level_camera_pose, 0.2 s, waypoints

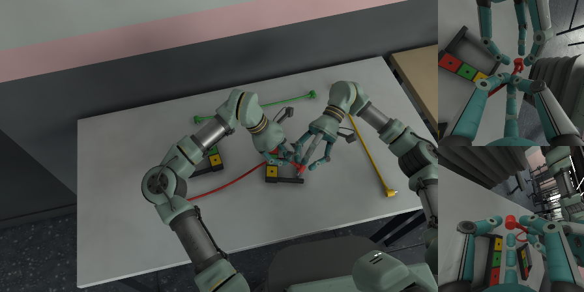R 196 908 462, -55 35 -76, -79 -51 34, 34, tips 0 -26 146, 22 13 147, -22 13 147. L 138 885 464, 53 82 -21, 74 -57 -36, 0, tips 0 4 147, 9 -4 148, -8 -4 148. Base. Camera 1044, -6 86 50, 100 7 0
R549727365445535424421449534034t500500500i500500500m500500500 L535721366553582479574443464000t500500500i500500500m500500500 B500500500

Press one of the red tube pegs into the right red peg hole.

R547728362445536425421449534033t500502500i498499500m502499500 L535721366553582478574443464000t500491495i485507492m515507492
